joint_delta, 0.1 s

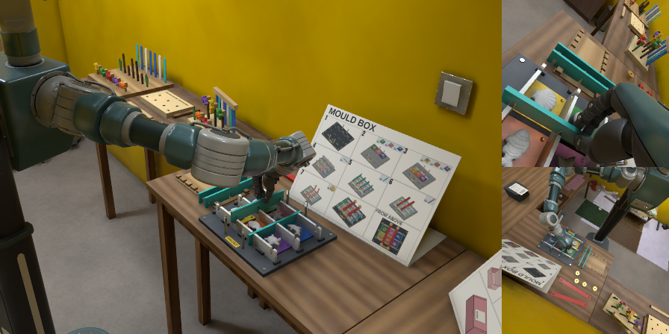R joints 65 84 -85 88 128 -60 -86, 436 -394 76, 3 1 -100, 30 95 2, 1, tips 15 38 124, 24 54 126, 7 55 125, -10 42 56, -22 42 51. Torso joints 704. Base. Camera -521 -1031 833, 71 50 -50, 59 -81 2

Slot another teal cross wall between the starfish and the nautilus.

R490494497493504510489499t501514495i498491496m499494497r500500500l501499501 B500500500
